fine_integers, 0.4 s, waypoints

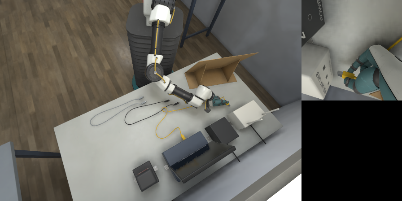R 490 -500 844, 99 8 -7, -7 2 -100, 2, tips 16 34 125, 16 58 125, 7 45 63, -10 43 56, -22 42 51. Base. Camera 41 -893 1682, -4 38 -92, 99 12 1
49040,-50013,84449,-12786,12092,-10975,207,1553,3420,12453,1584,5771,12527,656,4483,6327,-992,4255,5609,-2177,4172,5102,0,0,0

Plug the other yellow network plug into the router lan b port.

50503,-51696,84109,-11921,12279,-10913,0,1598,4253,12231,1653,5016,12334,652,4483,6340,-1004,4280,5601,-2097,4090,5178,-2,-3,0
